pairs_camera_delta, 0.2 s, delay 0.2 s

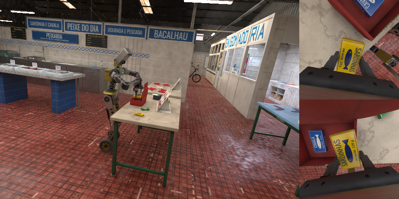R -189 -47 2301, -10 96 26, 0 26 -97, 59. L -176 -102 2610, -11 96 26, -95 -2 -30, 59. Base. Camera 711, 10 -96 -26

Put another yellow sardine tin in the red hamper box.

R: position x=+19 y=-15 z=+52 rotation rx=-0.7 ry=+9.9 rz=+2.7 grip=-10 | L: position x=+11 y=-8 z=-12 rotation rx=+2.7 ry=-25.0 rz=-6.8 grip=-10 | base forward=+0 left=+0 turn_left=+0.0
